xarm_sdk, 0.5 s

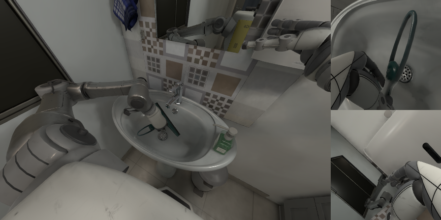R 505 -1 1316, 38 92 -9, 92 -37 9, 104, tips 9 -10 133, 25 112 135, 7 113 135, -11 113 131. L 418 251 886, 56 19 -81, 31 86 41, 10, tips 17 -31 122, 18 -67 123, 7 -48 68, -11 -46 60. Camera 123 42 1389, 58 34 -74, 51 -86 0
right.set_servo_cartesian([505.4, -0.7, 1315.6, 134.7, -82.4, 113.0])
right.set_gripper_position(850)
right.move_thumb(8.8, -9.9, 133.1)
right.move_index(24.9, 112.2, 134.9)
right.move_middle(6.5, 112.7, 135.4)
right.move_ring(-11.4, 113.1, 131.4)
left.set_servo_cartesian([417.7, 250.8, 885.6, 153.1, 24.8, 148.2])
left.set_gripper_position(83)
left.move_thumb(16.5, -31.2, 122.1)
left.move_index(18.3, -66.7, 123.1)
left.move_middle(6.6, -48.3, 68.0)
left.move_ring(-11.0, -46.4, 59.9)

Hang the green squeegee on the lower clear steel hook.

right.set_servo_cartesian([505.5, -0.8, 1315.5, 134.2, -82.4, 113.6])
left.set_servo_cartesian([416.5, 282.8, 914.6, 141.6, 12.5, 131.1])
left.set_gripper_position(0)
left.move_thumb(18.5, -54.3, 113.7)
left.move_index(23.2, -45.8, 112.3)
left.move_middle(6.6, -47.9, 67.7)
left.move_ring(-11.0, -45.5, 60.4)
